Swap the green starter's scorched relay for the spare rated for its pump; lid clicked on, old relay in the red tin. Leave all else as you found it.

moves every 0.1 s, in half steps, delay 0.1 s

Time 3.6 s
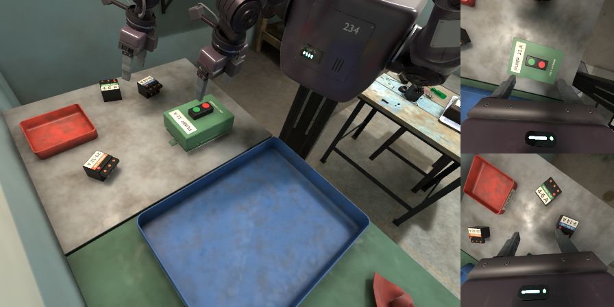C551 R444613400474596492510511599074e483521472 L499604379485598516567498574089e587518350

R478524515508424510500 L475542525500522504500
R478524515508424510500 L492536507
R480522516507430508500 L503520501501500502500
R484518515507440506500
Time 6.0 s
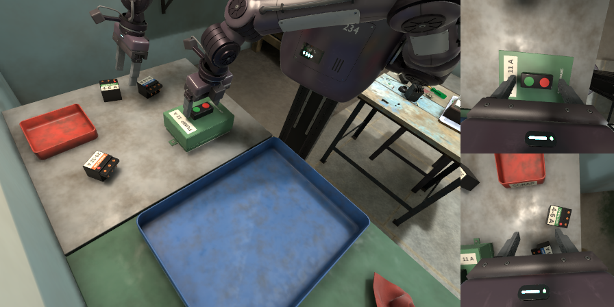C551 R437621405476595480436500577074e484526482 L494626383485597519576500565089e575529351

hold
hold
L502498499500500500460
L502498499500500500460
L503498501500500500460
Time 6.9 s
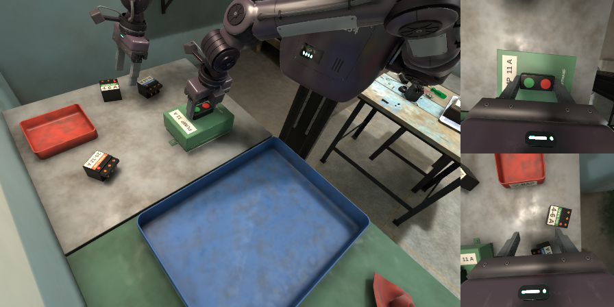C551 R437621405476595480436500577074e484526482 L494627383484597519576500565068e576529350

L505498502500500500490
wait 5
L504482500
L504464500
L504436500
L506420493e522462513
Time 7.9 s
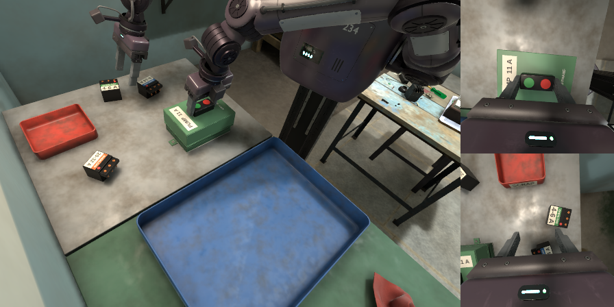C551 R437621405476595480436500577074e484526482 L494620383484597519576500565068e578526351

L523424465
R506498498 L542442441
R528498489 L553466422
R554496484 L559484413
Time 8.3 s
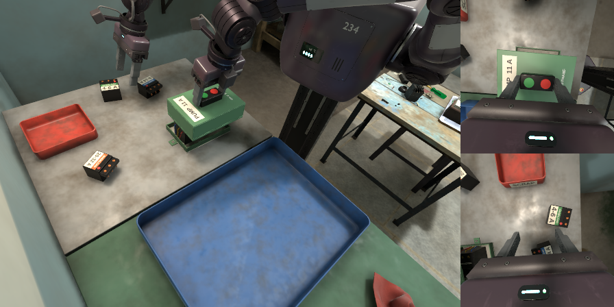C551 R438621405476595480436500577074e484526482 L500608374484597519576500565068e586520348

R577496477 L561492412e556488468
R592498471 L559492415e556488474
R600500470499498498500 L559492415e555492475
R602498469 L558494416e551496476
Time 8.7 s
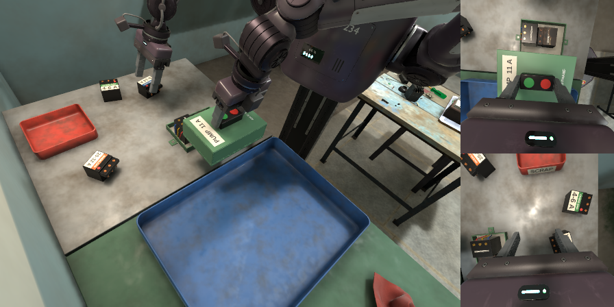C551 R458621398476595480436500577074e484524479 L514607352484597519576500565068e603516339

R603500467500498500500 L552494422e545496483
R605500466e496478446 L548494435e536496488
R606500468e484496442 L536494450
R601502468e475508435 L526494467
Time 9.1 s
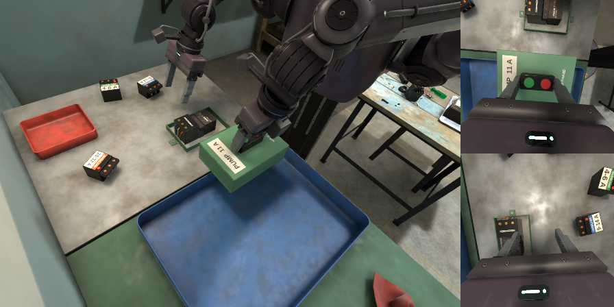C551 R480621390476595480435500576074e483520469 L524606337484597519576500565068e612515336

R588514473e474512426 L513496484
R572524476e477514423
R548530486e476522438
R524530495e476528460
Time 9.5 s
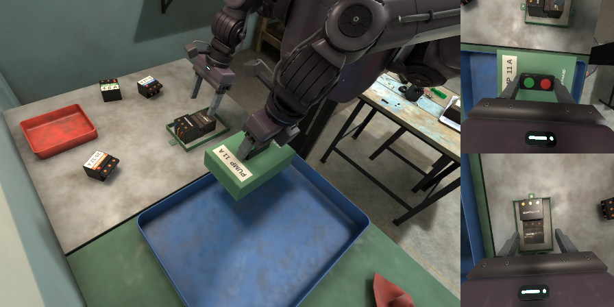C551 R496626385476595480435500576074e478523453 L525606335484597519576500565068e613515336

R508518499e485520482
Re493508494
hold
hold
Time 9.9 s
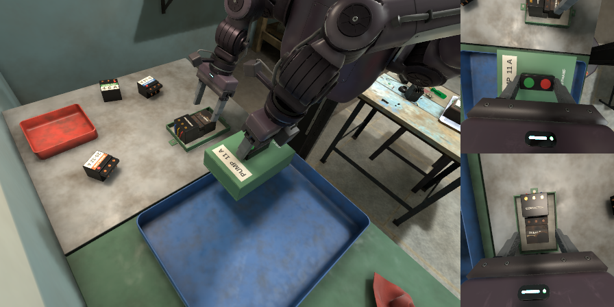C551 R497629385477595480435500576074e476526451 L525606335484597519576500565068e613515335

R502516499e488518490
R501532497500498500500e478534481 L502498499
R500540500e481532477
R501540502e488522475
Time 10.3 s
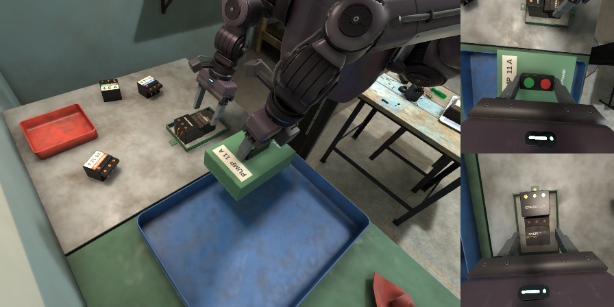C551 R496635384477595480434500576074e473531448 L525606335484597519576500565068e613515335

R503532501
R504522500
R503510501
hold
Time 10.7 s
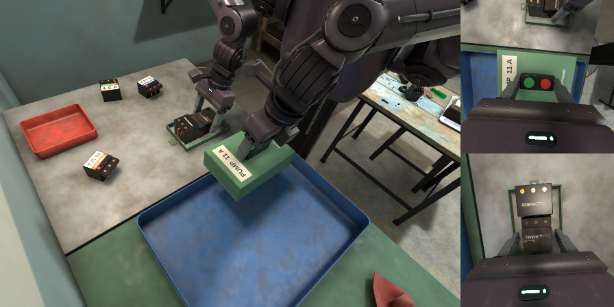C551 R496640385477595480434500575074e472533445 L525606335484597519576500565068e613515335

hold
R503498501500500500460
R503498501500500500460
R503498501500500500460
R503498501500500500460
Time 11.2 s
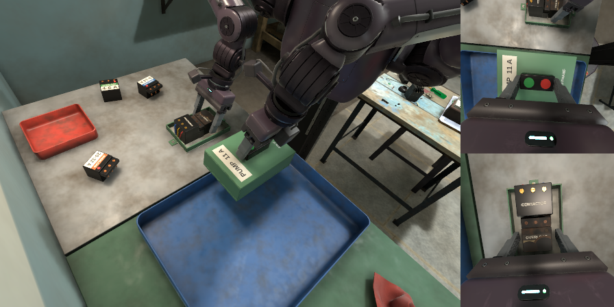C551 R496640385477595480434500575070e472533445 L525606335484597519576500565068e613515335

R503498501498500501460
R503498501498500501490
R503498501500500500490
R503498501500500500490
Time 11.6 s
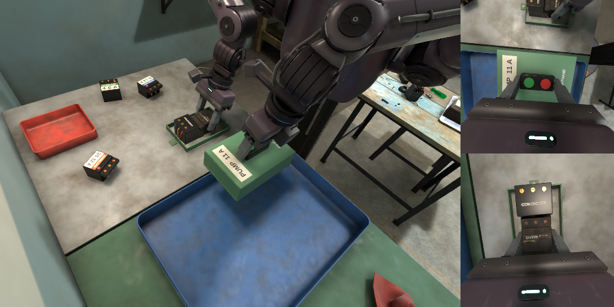C551 R496640385477595479434500575054e472533445 L525606335484597519576500565068e613515335

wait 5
R503482501
R503462501
R503438501
R497422499
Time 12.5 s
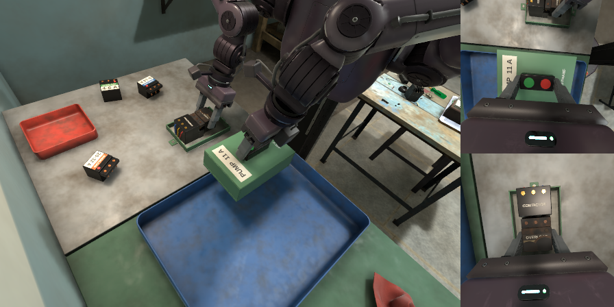C551 R496635385477595479434501575054e474530450 L525606335484597519576500565068e613515335

R470424494e509492550
R439438487e499508552
R418466482e493518537
R407486480e491520521
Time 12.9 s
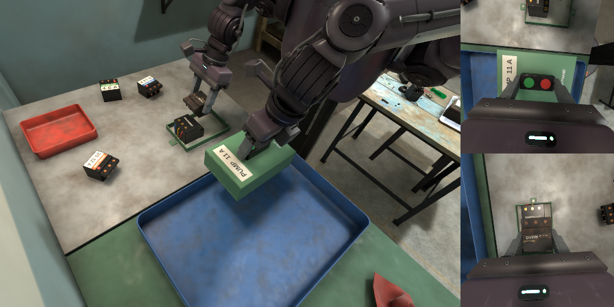C551 R487620383477595479434501575054e474530461 L525606335484597519576500565068e613515335

R402496480e491520510
R404498479e492516501
R404498479e493512492
R404498479e494508485
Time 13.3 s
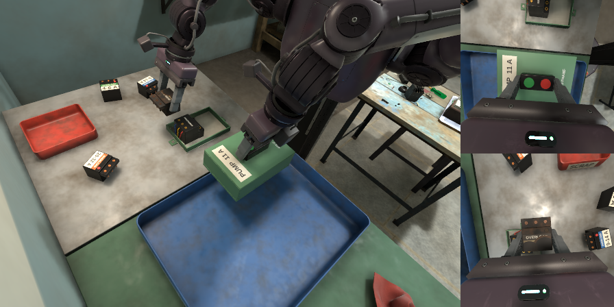C551 R468620379478595480434501575054e472533463 L525606335484597519576500565068e613515335

R404498479e496504478
R404498479e495504470
R404498479
R404498479
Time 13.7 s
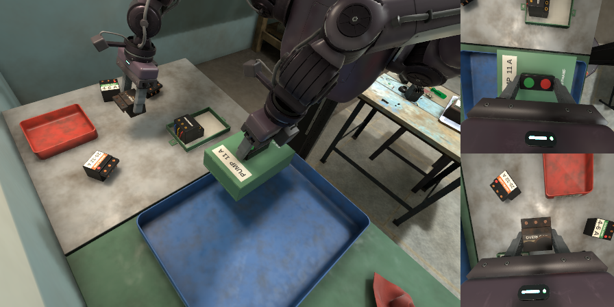C551 R443620373478595480434501575054e471535458 L525606335484597519576500565068e613515335

R403496477
R406498478
R406500478
R409504479
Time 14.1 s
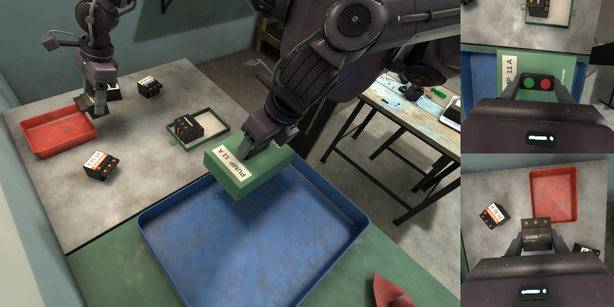C551 R424621369478595479434501575054e471535450 L525606335484597519576500565068e613515335

R423514483
R441526486
R465532492
R486530497
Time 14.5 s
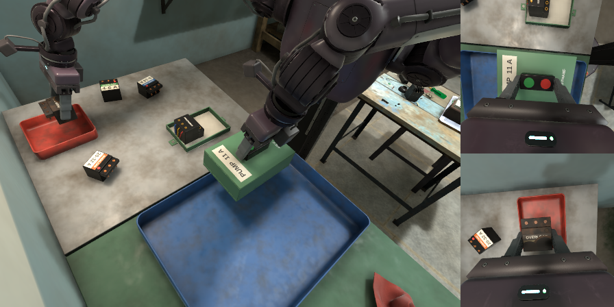C551 R405625365477595479434501575054e470541436 L525606335484597519576500565068e613515335

R500516500
hold
hold
hold
